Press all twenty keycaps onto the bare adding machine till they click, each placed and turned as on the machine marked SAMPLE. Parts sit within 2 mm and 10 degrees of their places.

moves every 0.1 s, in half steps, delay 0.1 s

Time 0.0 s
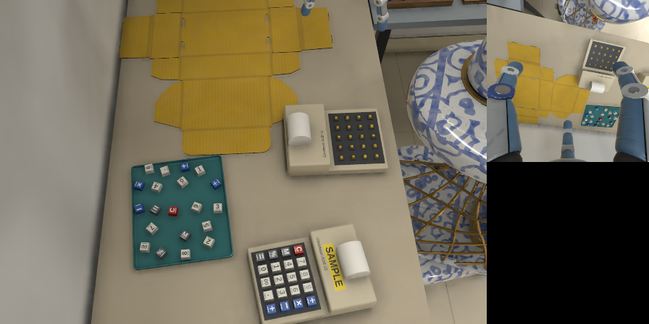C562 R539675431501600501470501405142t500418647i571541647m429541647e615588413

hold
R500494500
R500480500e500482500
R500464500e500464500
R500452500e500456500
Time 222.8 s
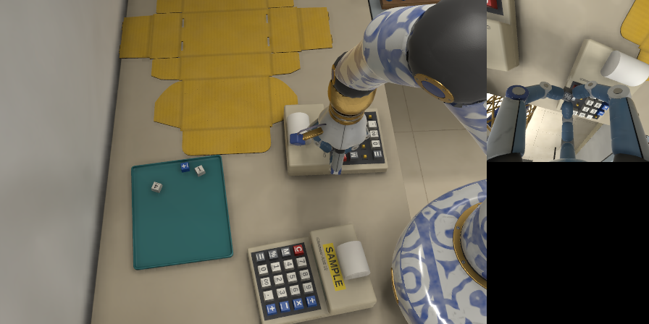C562 R536719373499600500512500599017t500485632i515508633m485508633e543589328

R567550533501482498500e511520586
R542550519501486498500
R520538508501490498500
R507524503
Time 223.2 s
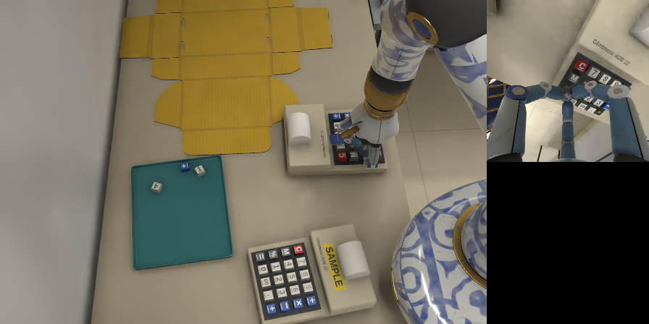C562 R551730380500600499499501600016t500485632i515508633m485508632e545593346

R502512501
hold
hold
R499500502500502500500
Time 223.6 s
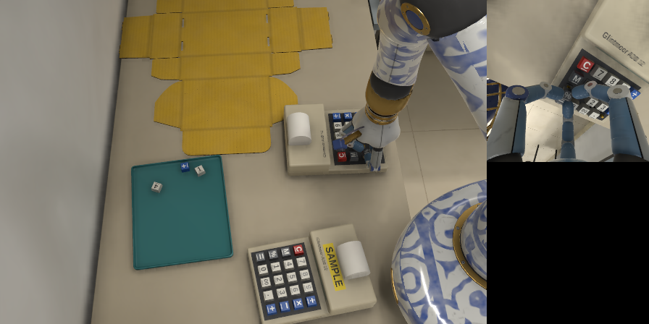C562 R552733381501600499497501600015t500485632i514507632m487508632e545595350

R499502504500506500500
R497508501
R500512500t500503500i494497496m504498498
R500510500
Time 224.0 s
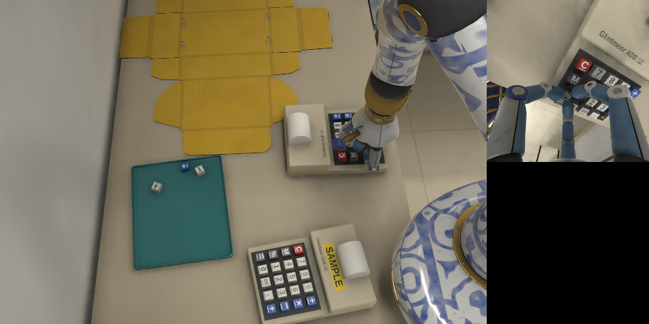C562 R552734381501600499500501600015t500485632i514507632m487508632e545596351

R499506502
hold
Rt500503499m505498497
Rt500503498
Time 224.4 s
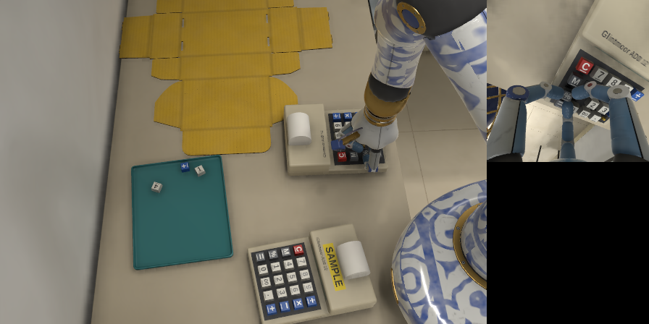C562 R552735381500600499500501600015t500485633i514508632m486508632e545596352

hold
hold
R498502499
R496502499
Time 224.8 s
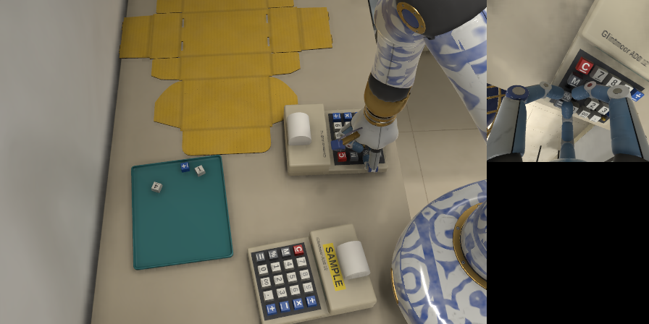C562 R552735381500600499500501600015t500485633i513507631m486507632e545596352

Ri496497498
hold
hold
R500500500
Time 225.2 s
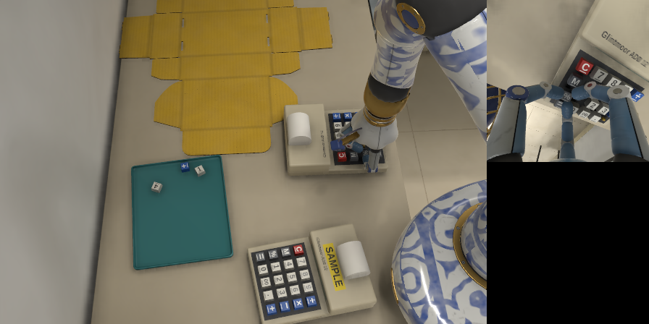C562 R552735381501600499500501600015t500485633i513508631m486507632e545596352

hold
hold
hold
R500500500
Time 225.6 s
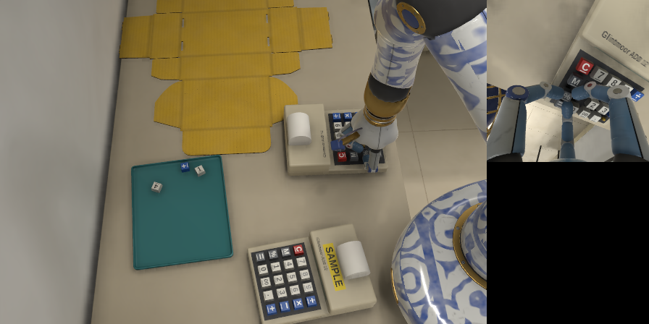C562 R552735381500600499500501600015t500485632i513508631m486507632e545596352

hold
Rt500504498i497496499
hold
Rt500503498i498497499m504499498
Rt500501499i499499499m501500499
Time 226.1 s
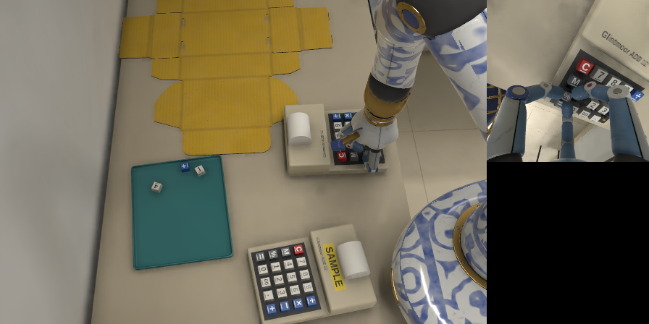C562 R552735381500600499500501600015t500485633i513507632m486507632e545596352

Rt500499500i500501499m499500500
Rt500498500i501501500m498501500
Rt500497500i502501500
Rm498501500
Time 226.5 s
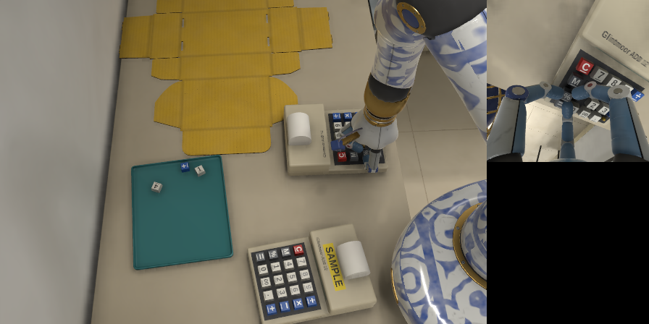C562 R552735381500600499500501600016t500484632i514508631m485508632e545596352

Rm498501500
Rt500499500m498501500
Rm498501500
R498496499
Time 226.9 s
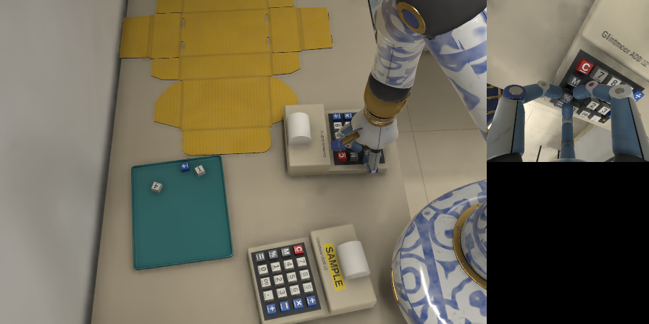C562 R552735381500600499500501600021t500482632i515508631m483509632e545596352

R496494500
hold
hold
Rt500501500i501501501m499501500
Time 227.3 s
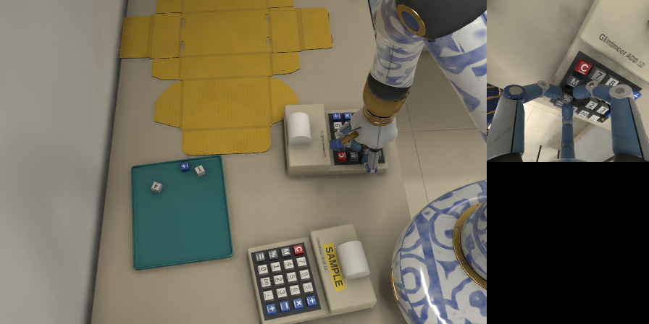C562 R552734381500600499500501600022t500481632i515508631m482510632e544596351

Rt500505500i497499501m500501500
hold
Rt500504500i496498500
Rt500504500i496498500
Rt500504500i496498500
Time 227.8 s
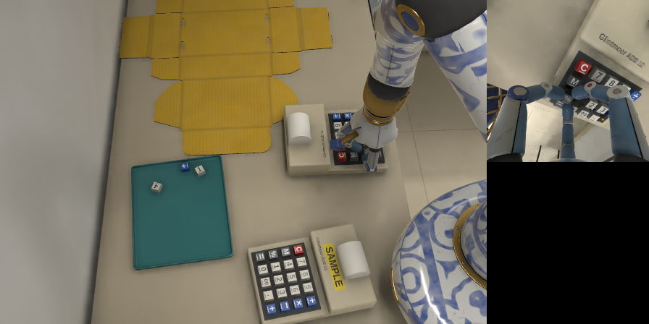C562 R552734381500600499500501600017t500486632i513508632m482511632e544596351

Rt500504500i496498500
Rt500499500i496497500
Rt500500499i499499499m501498499
Rt500502498i497498497m505497497
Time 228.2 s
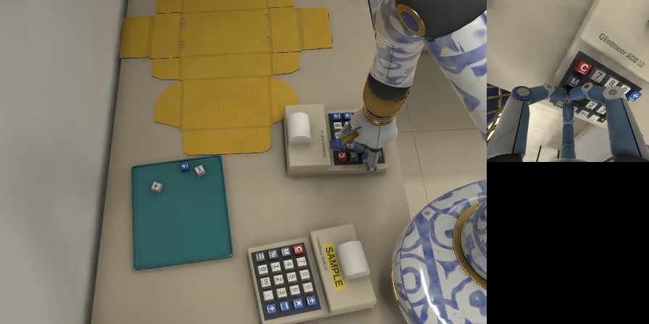C562 R552734381500600499500501600013t500489633i509505633m481512633e544596351

Rt500504498i496498496m506497497
R500492500t500503498
R500480500t500503498
R491462494m506496496
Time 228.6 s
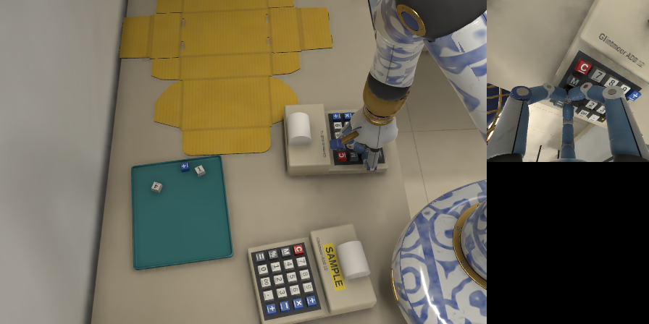C562 R552734381500600499499501600013t500489632i509504632m481511633e544596350

R477448487i495499497
R449448471500502500500t500503498
R416460456
R394476443
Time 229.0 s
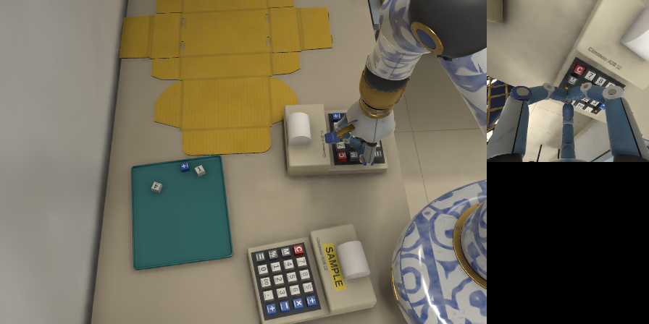C562 R546724378500600500500500600013t500489632i509504632m481511633e545590338

R386492440500502500500
R388504440
R388512440e458534434
R388518440499502502500
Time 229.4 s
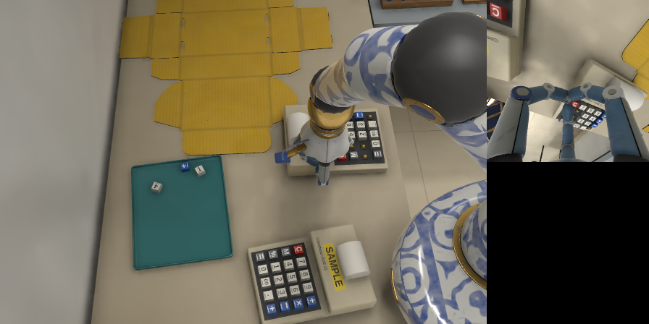C562 R523721366501600500501500600013t500489632i509504632m481511633e538592321

R389522439
R390526441499502502500
R389532443
R394536443499502502500
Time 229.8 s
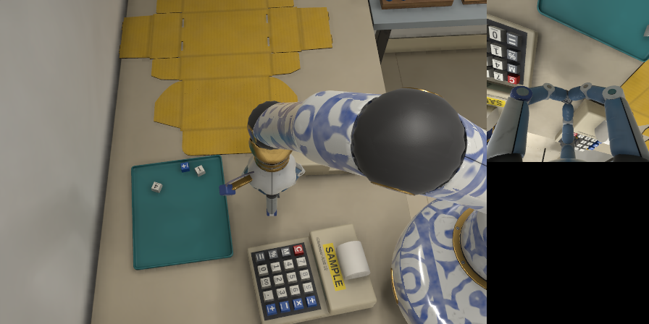C562 R499726353501600501503499600013t500489632i509504632m481511633e529602308

R402536448i495500498m507495496
R416536456
R434534465
R455528478499502502500
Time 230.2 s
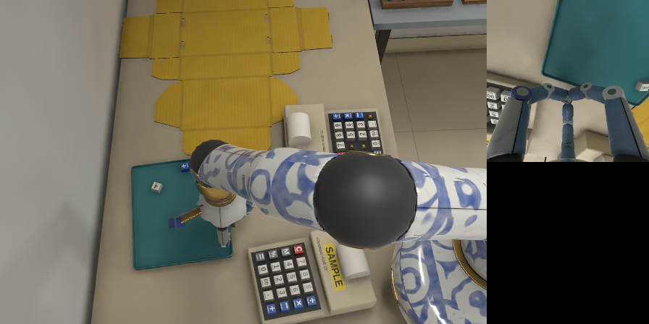C562 R478734342502600501504499600013t500489632i509504632m481511633e521615301

R476520490
R491514496
hold
hold
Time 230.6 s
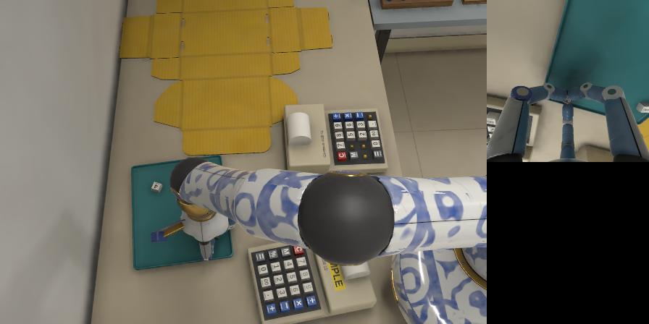C562 R471739338501600501505499600013t500489632i509504632m481511633e518621299

hold
R499506502i495501498
R499514502
R500518500i495502498
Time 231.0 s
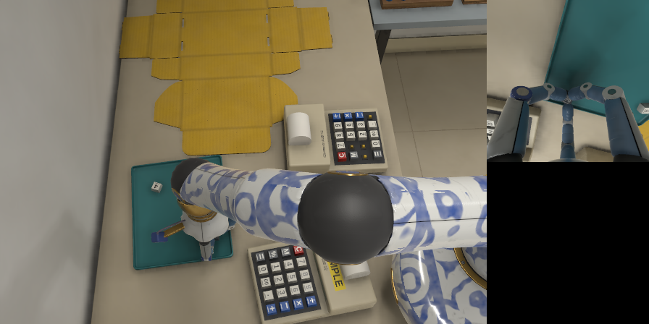C562 R471739339501600500505499600013t500489632i509504632m481511633e517621300

R501514498
Rm507495495
hold
hold
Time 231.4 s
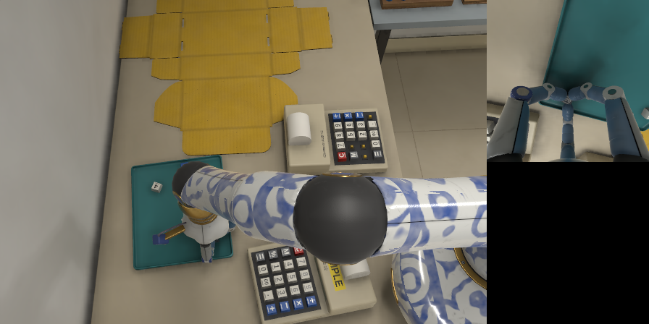C562 R471742338501600500505500600013t500489632i509505632m481511633e517623300

R501506498501484498500t500501499i497501499m504498498e497506497
R503510497501466498500t500500501i500499500m501500500
R503510497500460500500t500499500i501500500m499500500
R503506497500462500500t500498501i501501500m498500501
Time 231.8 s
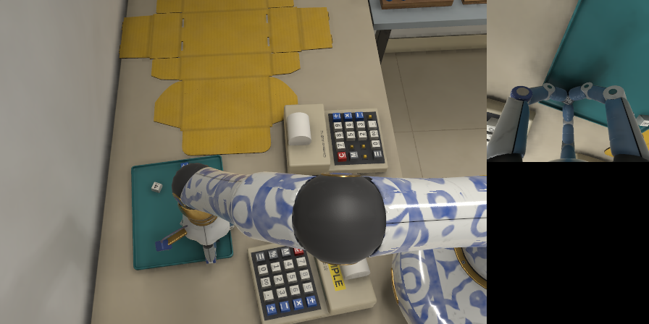C562 R471743338501600501489499599013t500490632i510505632m481512632e516623300

R503504497500476500500t500497500i502502500m496501502
Rt500496500i502502500m495502502
Rt500492500i507504500m492504502
Ri506504500m492504502
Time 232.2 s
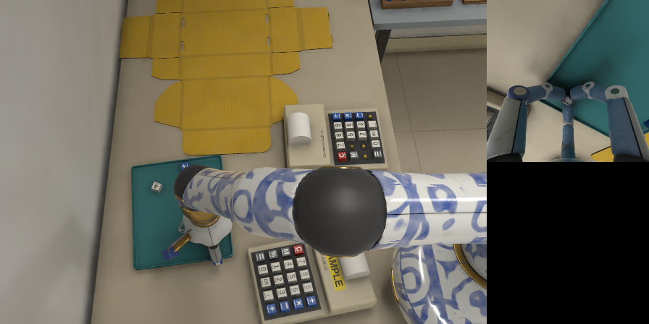C562 R472743338501600501475500597018t500486632i512506632m481512631e517622302

Rm492504503
R500500500500506500500m493504503
R499500502500520500500m493503504
R499502504500534500500m494503504
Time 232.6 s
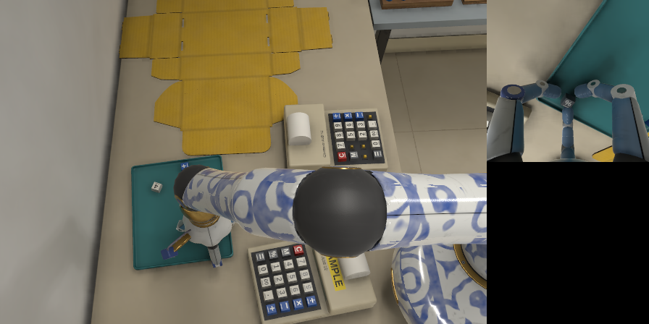C562 R472743338501600501479500598029t500480632i518510632m476514631e517622302

R498502506500538500500m494503504
R498502506500534500500
R499502504500520500500m495504505
R499502502500508500500m496505505
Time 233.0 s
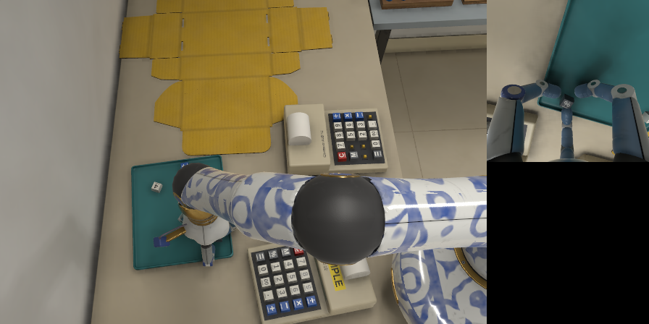C562 R471743338501600500503500600030t500480632i518510632m474513631e516624300

hold
Rm496505505
R501504503500504500500
R500504504500520500500m497505505
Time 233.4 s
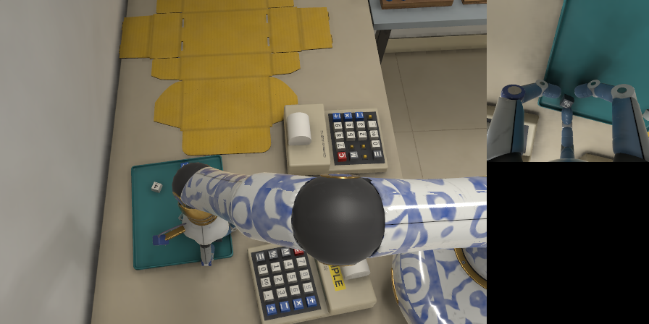C562 R471743338501600500505500600030t500480632i518510632m474513632e516624300

R499504504500534500500m497505505
R499504504500540500500e497516486
R499504504500536500500
R499504504500520500500
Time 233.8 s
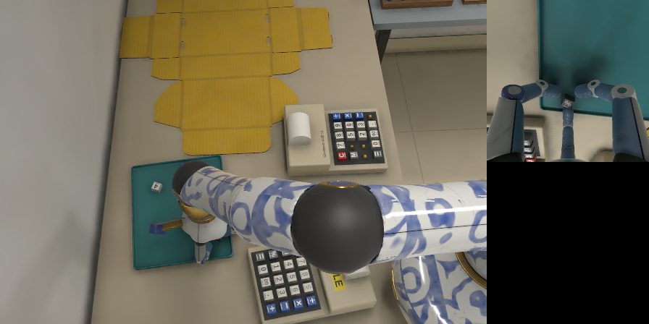C562 R471743339501600500529499596030t500480632i518510632m476515632e516625299

hold
hold
R501504496500468500500m496504505
R503504493500434500500
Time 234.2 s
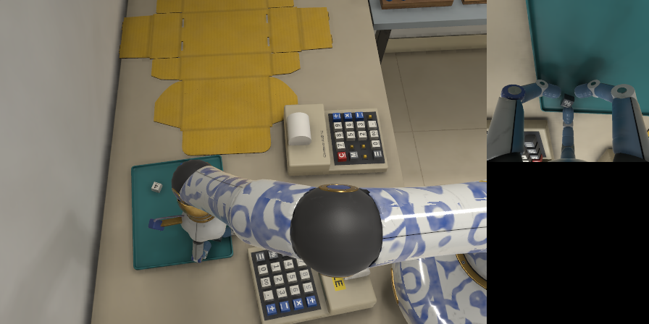C562 R471743339501600500531499595030t500480632i518510632m476514632e516626298

R505504493500422500500
R505504493500426500500
R504506495500452500500m494503504
R503506499500482500500
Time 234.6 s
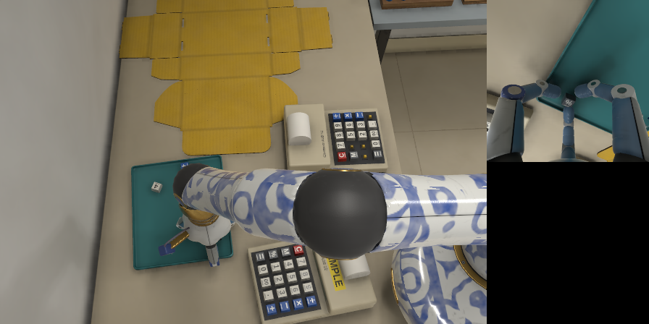C562 R471743338501600500479500598029t500480632i518510632m477515633e517622301

Rm493503504
hold
hold
R499504502500532500500m493503504
R498504506500566500500
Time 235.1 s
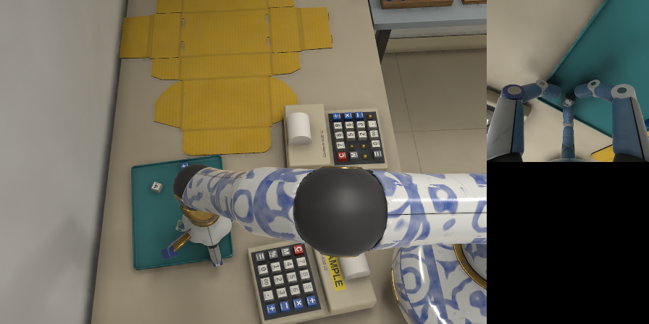C562 R472743338501600501475500597030t500480632i518510632m477515632e517622302

R496504509500580500500m493503504
R496504509500576500500e495524481
R498504506500546500500
R499506502500518500500m495503504
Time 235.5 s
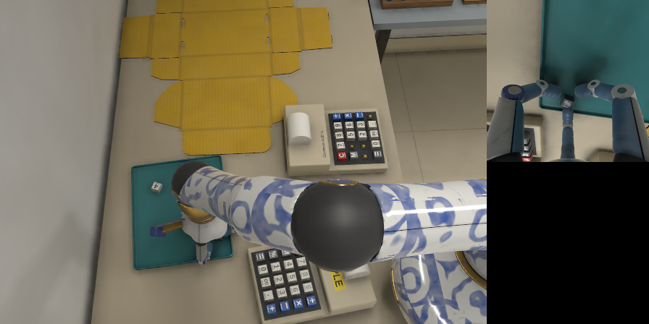C562 R471743339501600501527499596031t500480632i518510632m474515633e516626298

hold
Rm495502504
hold
R501504498499492502500m496502504
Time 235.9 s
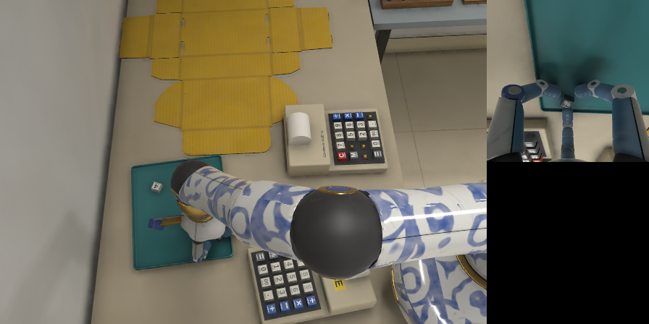C562 R471743340502600501534499594031t500480632i518510632m474515633e516626298

R502504494499464502500
R503506493500434500500
R504506491500422500500m497502504
R505504493500428500500
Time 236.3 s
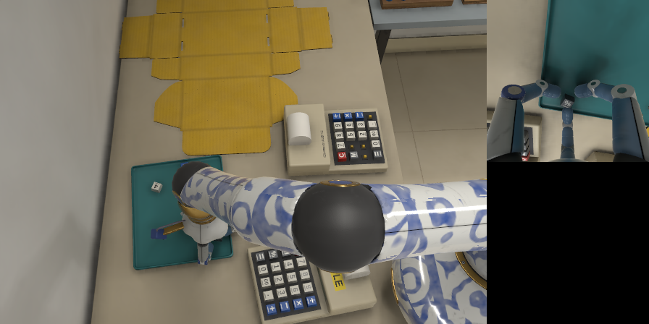C562 R471743339501600501509499600031t500480632i518510632m474514633e516624299

R504504495500456500500
hold
hold
R499506502498504499500
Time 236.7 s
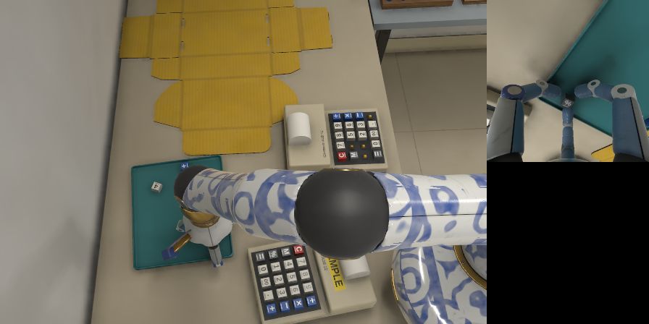C562 R472743338501600501475499597030t500480632i518510632m475514633e517622301

R496506505498532499500
R495506507500564500500
R497506507500578500500
R497504507499574502500e496520483
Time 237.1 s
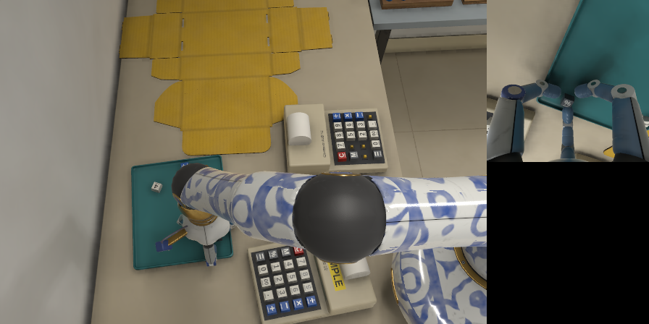C562 R471743339502600501499499600030t500480632i518510632m476514633e516624300

R498504506499548502500
R499506502
hold
Rm496502503
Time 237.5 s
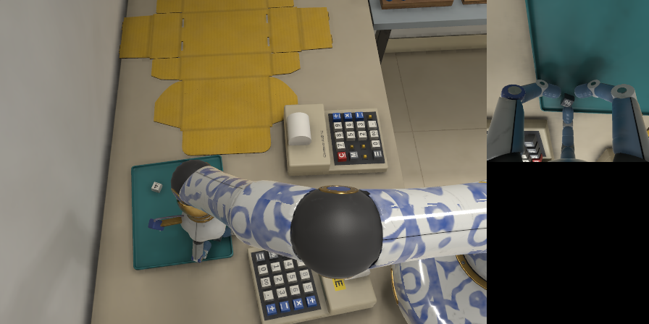C562 R471743340501600501534499594030t500480632i518510632m476514633e516626298

R501506498500498500500
R501506498500484500500
R500504496500468500500
R502504494499462502500
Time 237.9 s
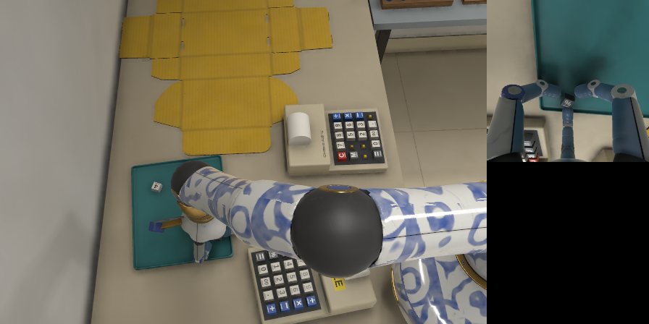C562 R471743339502600501526499597030t500480632i518510632m475514633e516626298

R501504496499462502500m496503503
R501504498500476500500
hold
hold
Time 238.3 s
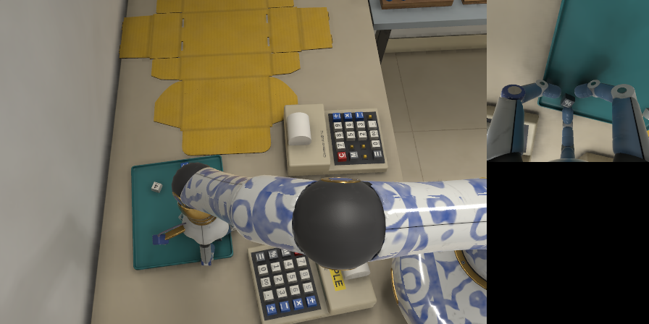C562 R471743339501600501505499600030t500480632i518510632m475514633e516624299

R500498500
R494494498m497502503
R472494484499498502500
R448498473
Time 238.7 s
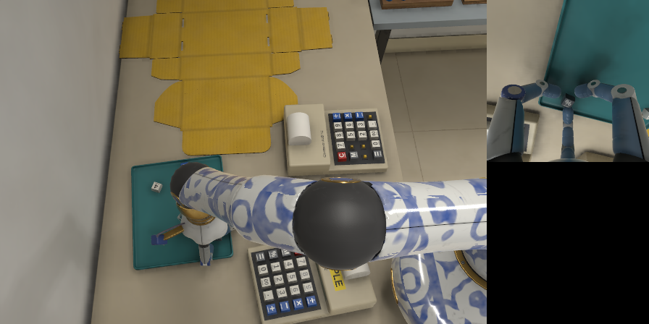C562 R470742338501600501505499600032t500480632i518510632m473516634e517624299

R459504479500500500500m500500501
R485508494m501500500
R500510500m504498498
R500510500m505497497
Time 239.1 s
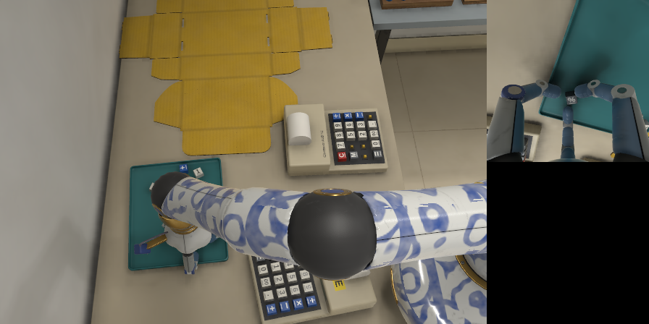C562 R463743335501600501505499600032t500480632i518510632m473516635e515628298

R500506500m506496498
Rt500499501m505497499
Rm505497499
Rt500499502m504498500
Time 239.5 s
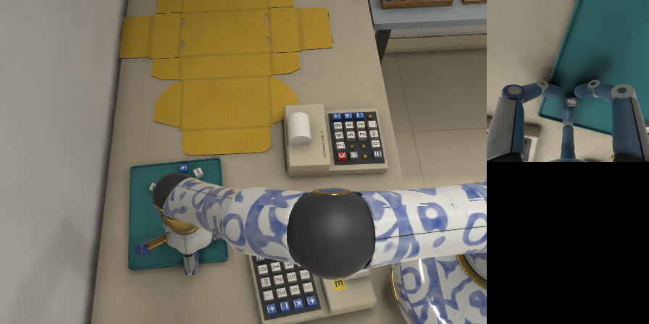C562 R463744335501600500504499600027t500480632i518510632m479512633e515629298

hold
Rm501499500
Rt500498502
hold
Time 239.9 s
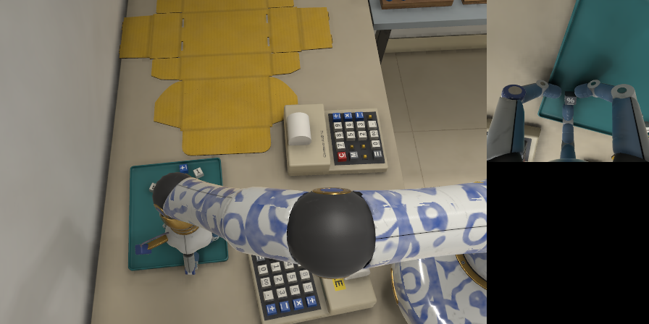C562 R463744335501600500505500600025t500480632i518510632m482511633e515629298

hold
R500500500500500500500
Rt500498501
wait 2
Rt500497500i501501500m499501500
Rt500495500i502502500m498501500
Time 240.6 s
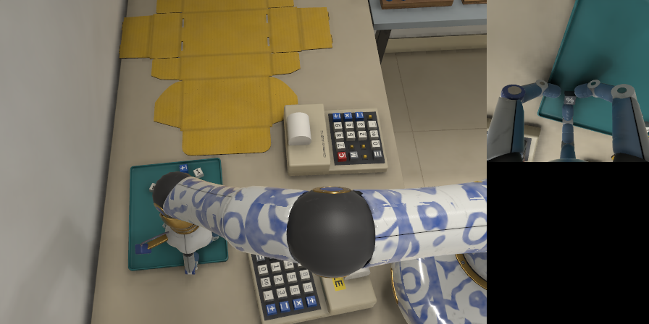C562 R463743335501600500504500600025t500479633i518510632m482510633e515628298

hold
Rt500496501
hold
R500494500
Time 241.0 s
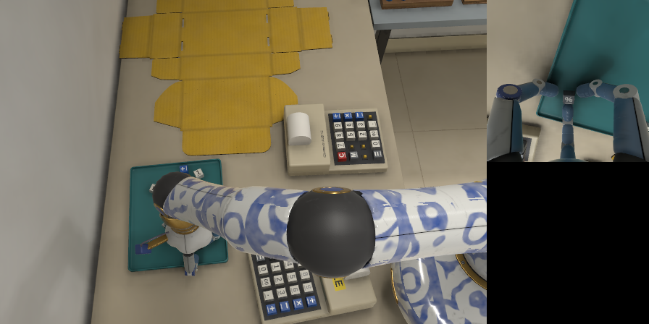C562 R463743335501600500505500600031t500475632i520512632m480511633e515628298

R500484500t500499501
R500478500t500501500
R500478500t500503499
R501480503500482500500
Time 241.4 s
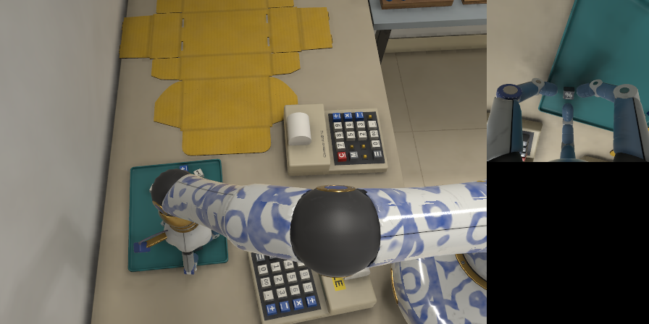C562 R463740334500600500505500600031t500475633i520512632m480511633e516627298

R502486505500454500500
R502494507500438500500
R502500507500436500500
R500502504500454500500
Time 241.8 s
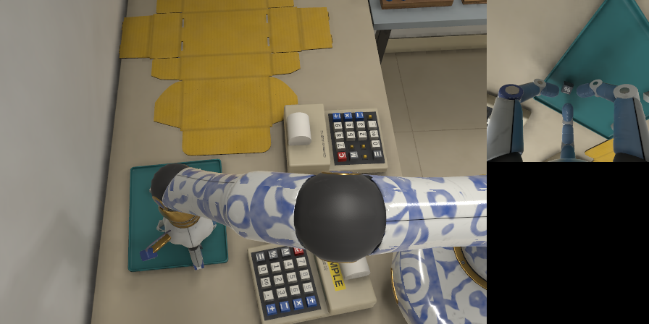C562 R463738336500600500470500596030t500477633i520512632m480511633e517623301

hold
R500500500
hold
hold
R501504498
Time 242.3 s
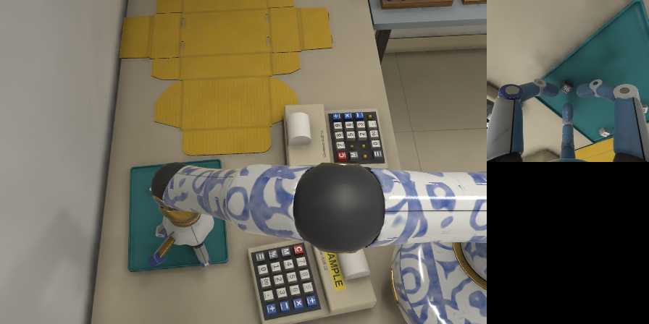C562 R463738336500600500457500590030t500477633i520512632m480511633e516622303

R501508496500502500500
R501512496
R501516498500502500500
R500516500
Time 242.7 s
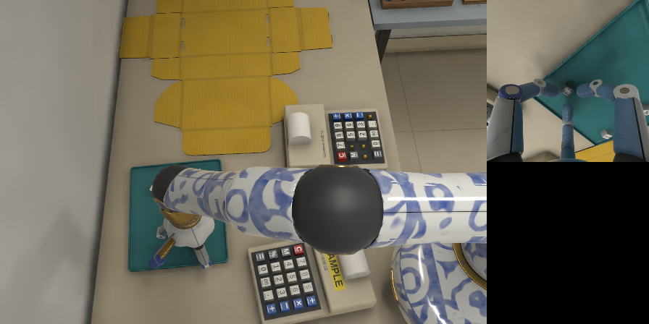C562 R464740335500600500458500591030t500477633i520512632m480511633e516623303

R499514502
R499508502
R500502500
hold
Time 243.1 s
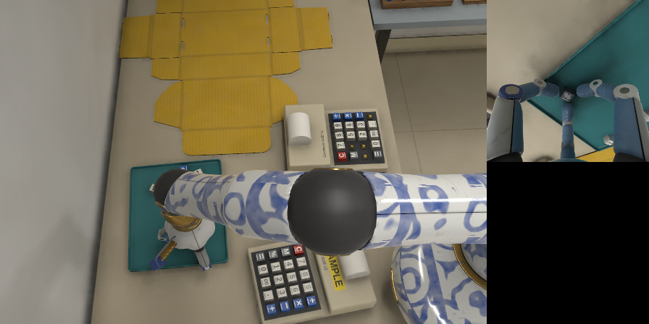C562 R464743336501600500459500591030t500477633i520512632m480511633e515625303

hold
Rt500501500i499499500m501500500
Rt500505500i496497500m505498500
hold
Rt500504500i496498500m504497500
Rt500504500i496498500m504497500
